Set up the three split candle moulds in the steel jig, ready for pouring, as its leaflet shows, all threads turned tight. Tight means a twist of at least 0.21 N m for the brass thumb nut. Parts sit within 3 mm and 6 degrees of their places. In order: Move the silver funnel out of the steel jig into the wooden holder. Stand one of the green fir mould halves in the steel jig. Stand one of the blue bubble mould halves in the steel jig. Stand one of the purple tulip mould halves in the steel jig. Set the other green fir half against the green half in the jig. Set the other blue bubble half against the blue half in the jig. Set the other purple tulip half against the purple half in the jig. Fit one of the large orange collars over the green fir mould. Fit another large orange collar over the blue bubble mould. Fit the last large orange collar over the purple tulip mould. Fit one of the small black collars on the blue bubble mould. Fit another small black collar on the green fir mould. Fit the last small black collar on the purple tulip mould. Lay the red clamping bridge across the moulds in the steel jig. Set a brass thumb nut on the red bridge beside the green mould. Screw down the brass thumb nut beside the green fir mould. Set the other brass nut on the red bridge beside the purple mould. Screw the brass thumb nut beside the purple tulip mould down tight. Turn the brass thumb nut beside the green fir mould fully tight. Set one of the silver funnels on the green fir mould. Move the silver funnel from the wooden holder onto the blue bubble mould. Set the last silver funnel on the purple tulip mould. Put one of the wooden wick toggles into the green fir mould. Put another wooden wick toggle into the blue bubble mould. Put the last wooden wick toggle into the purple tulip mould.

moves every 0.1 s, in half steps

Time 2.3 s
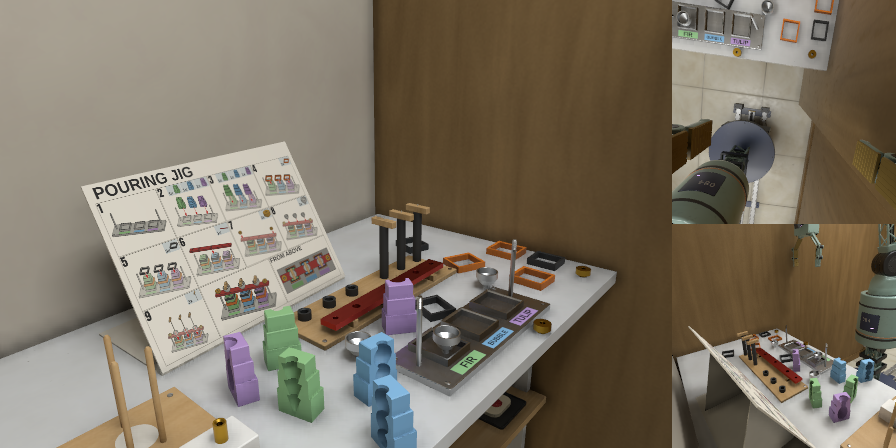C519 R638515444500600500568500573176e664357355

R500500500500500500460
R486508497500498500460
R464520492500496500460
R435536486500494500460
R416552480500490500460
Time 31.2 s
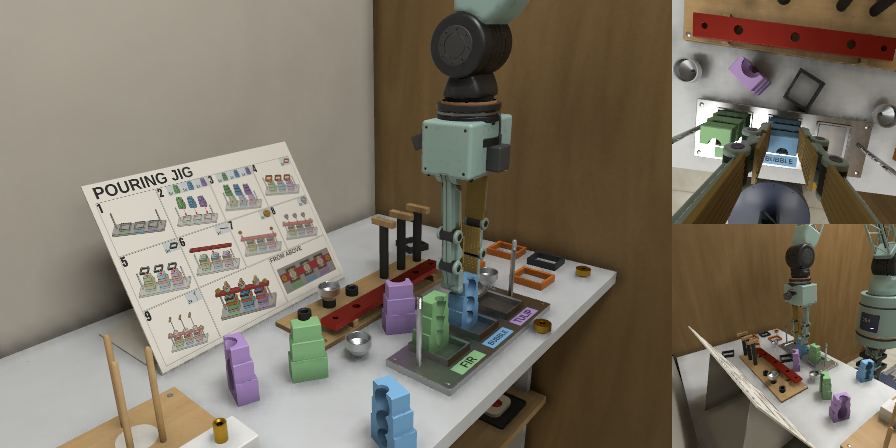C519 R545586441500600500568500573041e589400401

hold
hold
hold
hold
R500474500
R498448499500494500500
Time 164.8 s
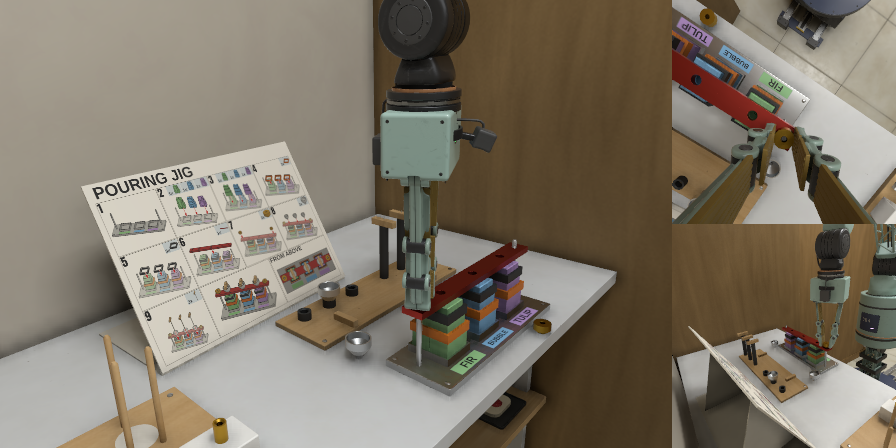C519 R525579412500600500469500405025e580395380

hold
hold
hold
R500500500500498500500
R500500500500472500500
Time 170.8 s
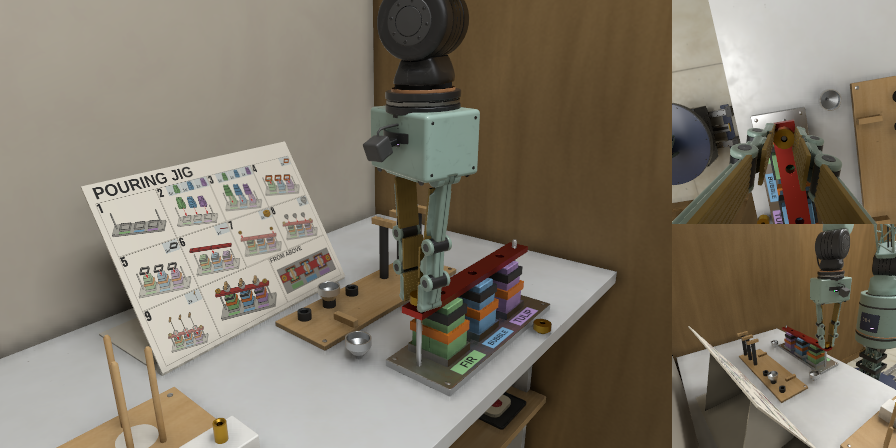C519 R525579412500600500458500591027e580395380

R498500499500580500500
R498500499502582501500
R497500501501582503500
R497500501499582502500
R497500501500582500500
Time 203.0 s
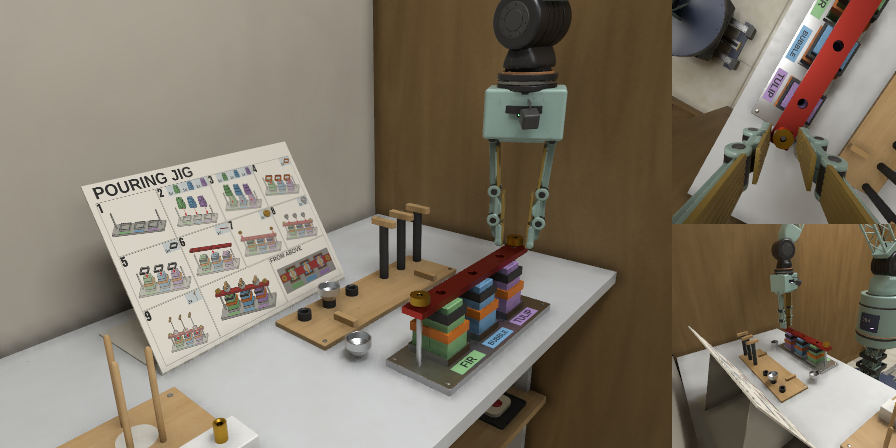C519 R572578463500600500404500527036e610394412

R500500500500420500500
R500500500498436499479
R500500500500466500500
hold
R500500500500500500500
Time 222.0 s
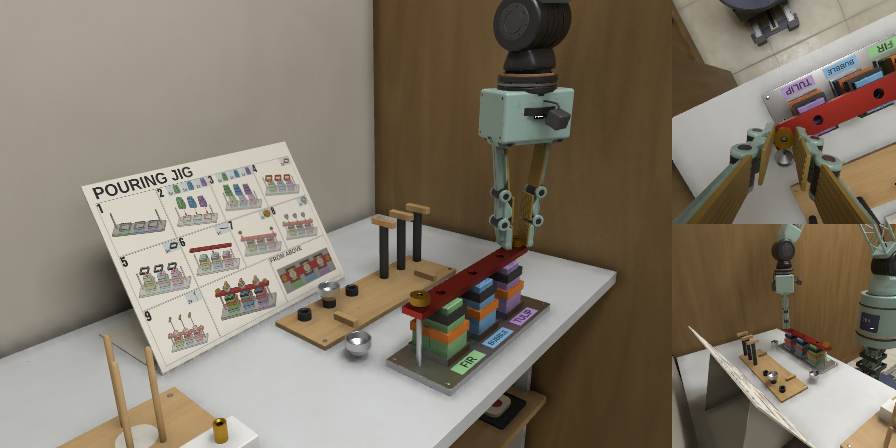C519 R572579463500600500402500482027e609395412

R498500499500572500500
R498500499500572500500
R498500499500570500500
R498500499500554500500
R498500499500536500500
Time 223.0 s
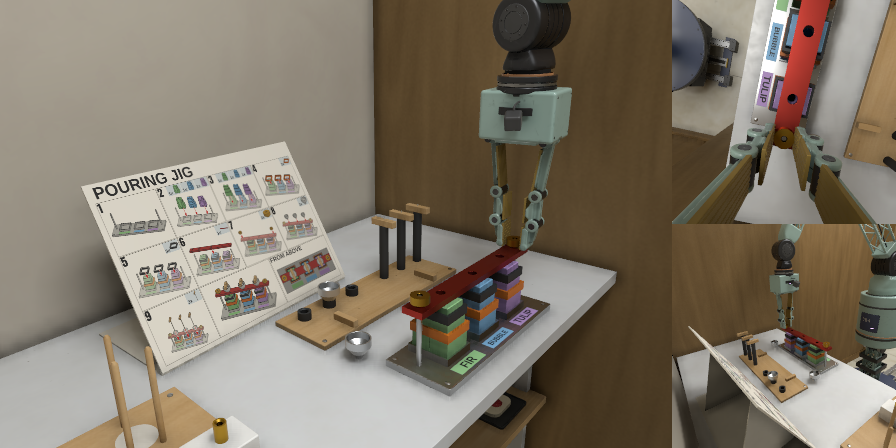C519 R572579463500600500423500564027e609395412

R498500499499558502500
R498500499499550502500
R498500499500534500500
R498500499500526500500
R498500499500524500500
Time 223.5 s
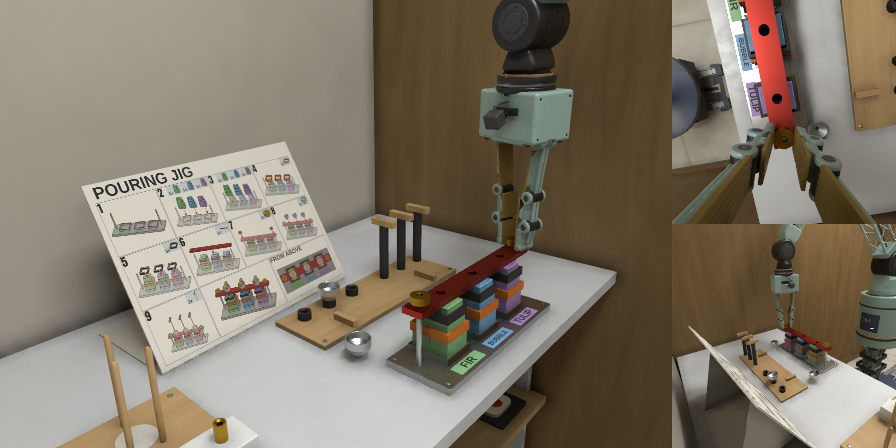C519 R572579463501600500454500589027e609395412

R498500499499524502500
R498500499500528500500
R498500499500544500500
R498500499500562500500
R498500499500572500500
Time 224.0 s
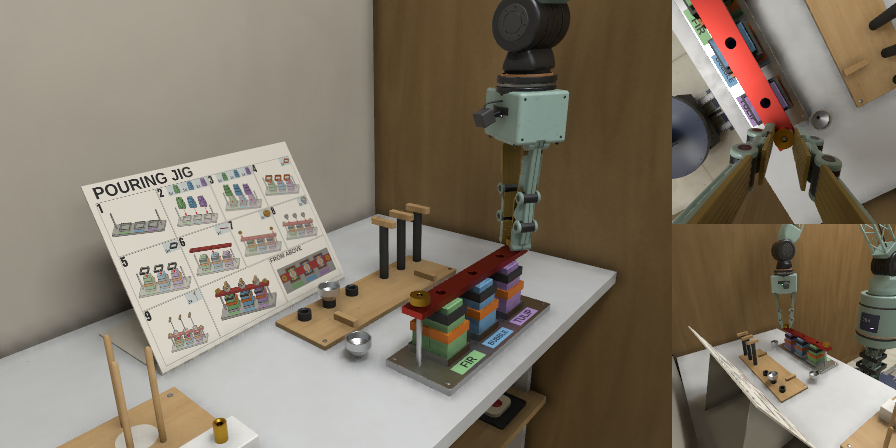C519 R572579463501600500490500599027e609395412

R498500499502574501500
R498502499502574501500
R498500499499574502500
R500500500499572502500
R500500500499572502500
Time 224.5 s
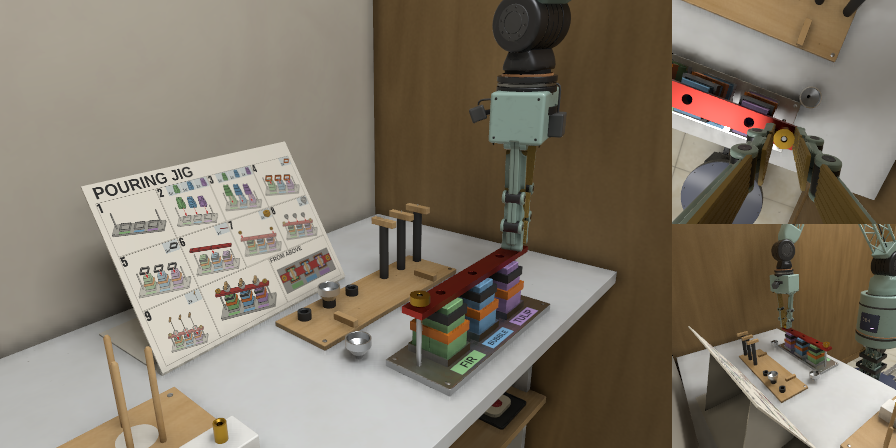C519 R572579463500600500556500583027e609395412

R498500499500574500500
R498500499500570500500
R498500499500552500500
R500500500500534500500
R500500500500526500500
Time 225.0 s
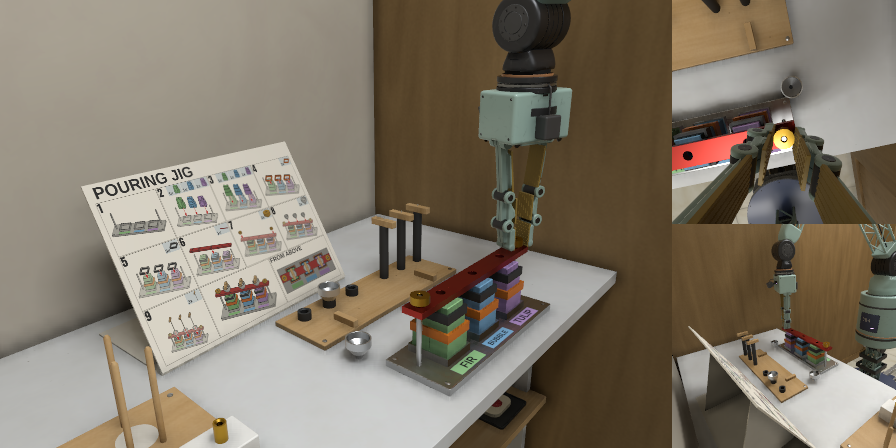C519 R572579463501600500590499543026e609395412

R500500500500524500500
R500500500500524500500
R500500500500526500500
R500500500500490500500
hold
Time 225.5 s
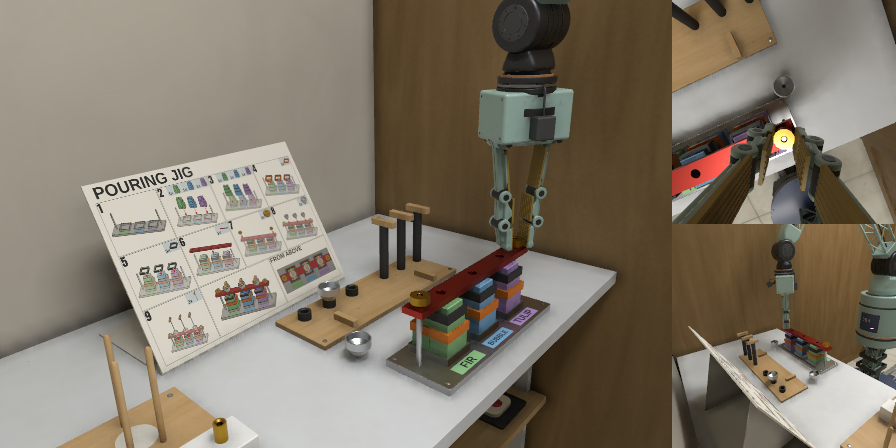C519 R572580463501600500595500530026e609395412

hold
hold
hold
R500498500500532500500
R500498500500566500500
R500498500500578500500
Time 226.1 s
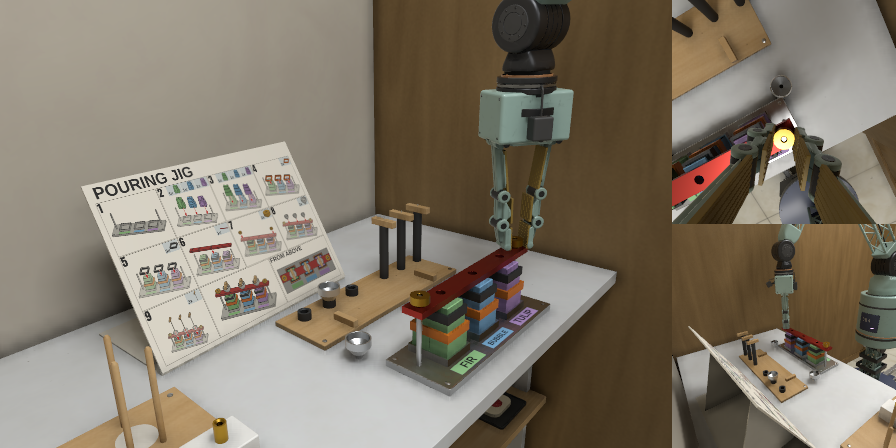C519 R572580463501600500599500511025e609395412

R500498500500576500500
R500498500500578500500
R500498500500580500500
R500498500500580500500
R501498498500580500500
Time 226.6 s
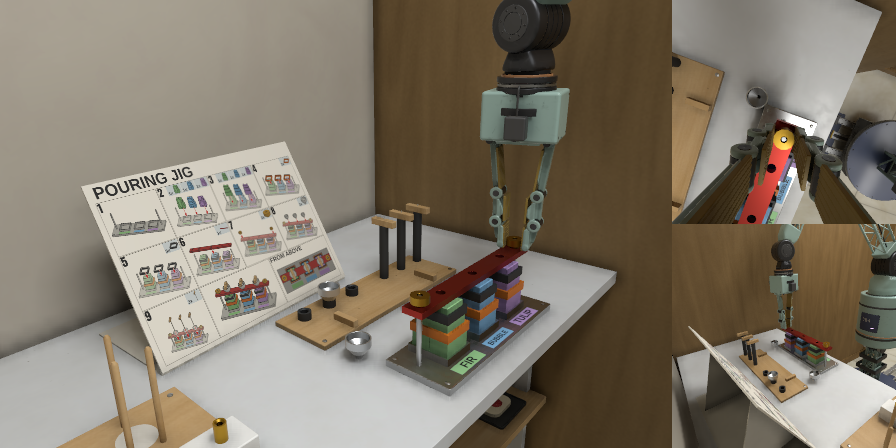C519 R572580463500600500582499443027e609395413

R500498500500580500500
R500498500500580500500
R500498500500580500500
R500498500500574500500
R500498500500546500500
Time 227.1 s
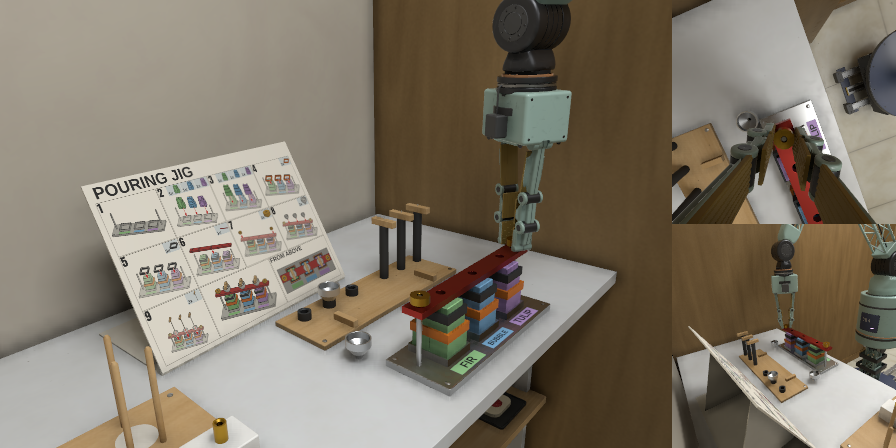C519 R572580463500600499524499403027e609395413

hold
hold
R500498500500502500500
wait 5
R500496500
hold
hold
R500496500500500500510
hold
hold
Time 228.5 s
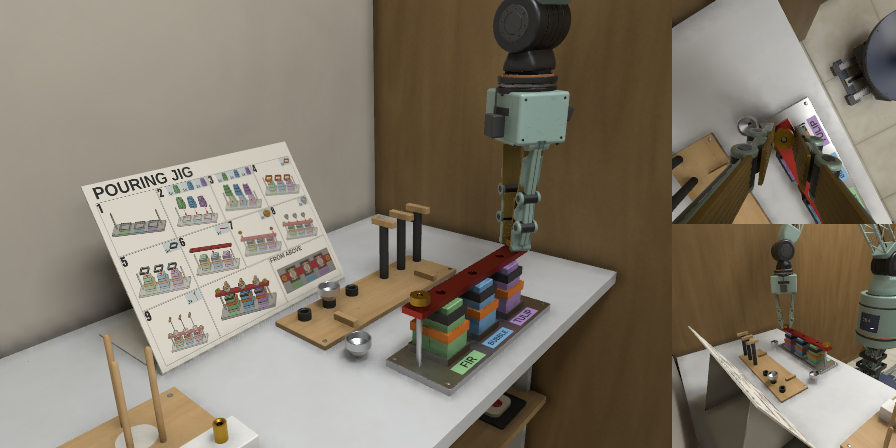C519 R572580463500600499517499401027e609395413

hold
hold
hold
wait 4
R500502500
hold
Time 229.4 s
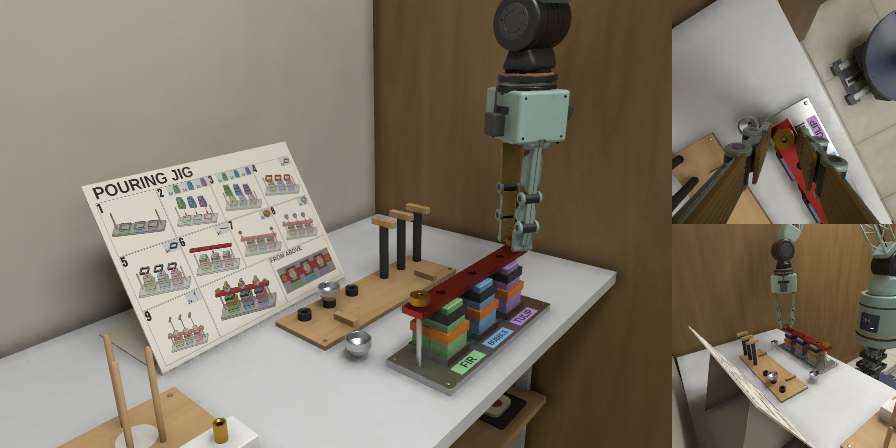C519 R572579463500600499517499401037e610395412

hold
hold
R498474499
R496446495500496500500
R488430484500480500500
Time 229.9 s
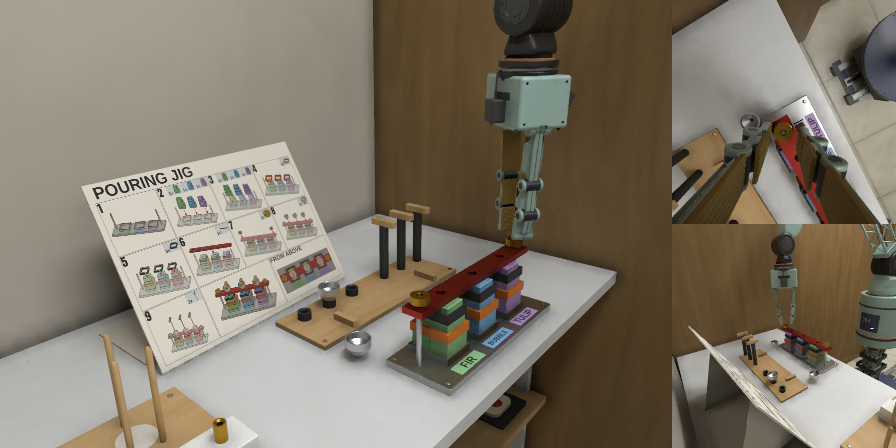C519 R572572462500600500520500402037e611392409

R478438474500464500500
R466456466500446500500
R464474462500432500500
R464490462498426499500
R467496464498426499500
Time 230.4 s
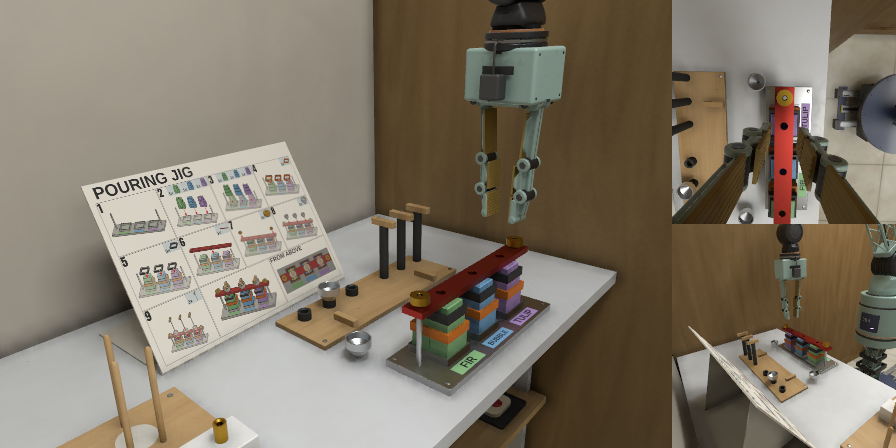C519 R564563454500600500564500424037e611386399

R470500468497426501500
R473502470497424501500
R474504472499426502500
R474506472499426502500
R476506473499426502500
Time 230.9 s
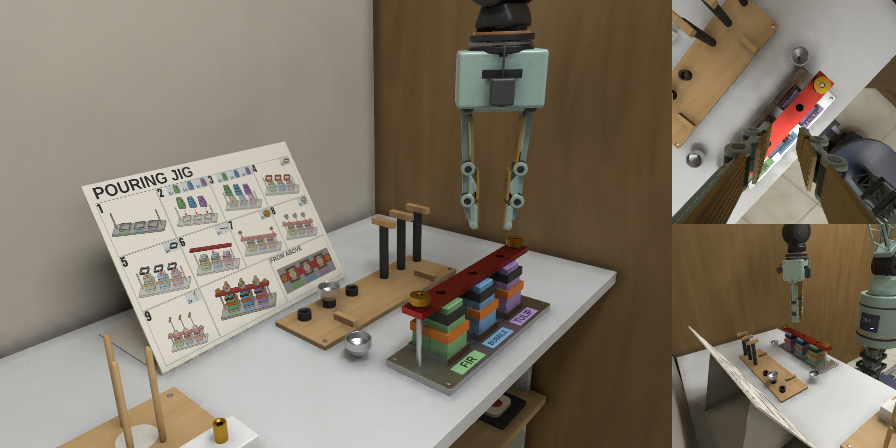C519 R556564446500600500600500490037e606386394

R476506473500424500500
R476506473500424500500
R475508475499426502500
R478506477497426501500
R478506474497426501500
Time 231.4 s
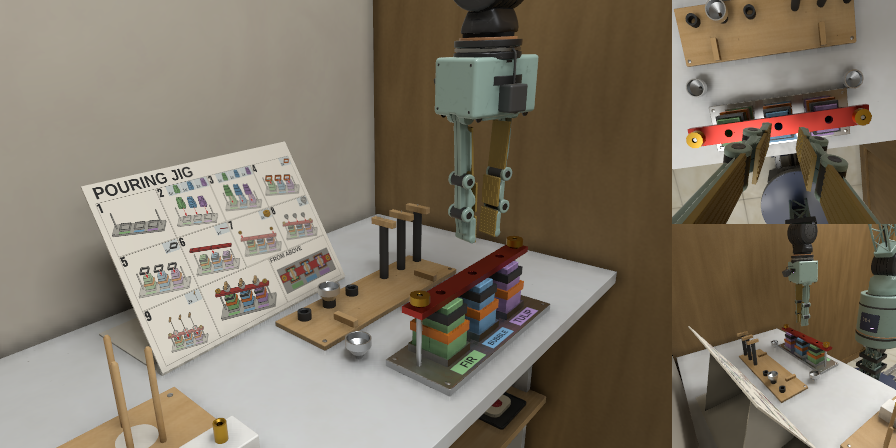C519 R549566439500600500582500557037e602386391

R476506473500426500500
R477506476500426500500
R477506476499426502500
R477508476499426502500
R476506473499426502500
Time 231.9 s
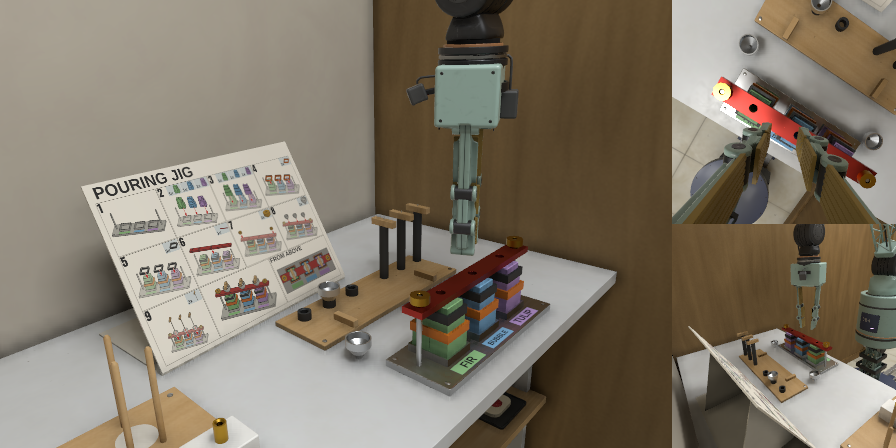C519 R543568432500600500526500597037e597387388

R474506472499426502500
R474508472500424500500
R475508471500424500500
R471506469499426502500
R471506469499426502500
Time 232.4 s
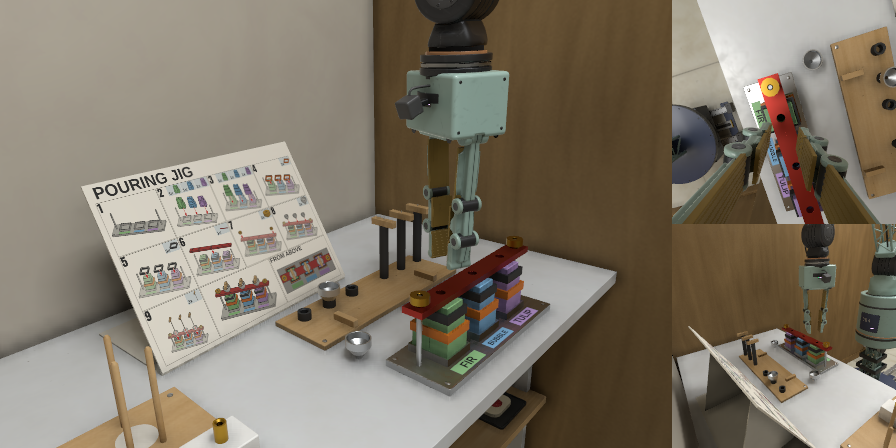C519 R536569424500600500456500590037e592389384

R468508467500426500500
R467510464500428500500
R464510462497430501500
R464510462497436501500
R471512469499454502500
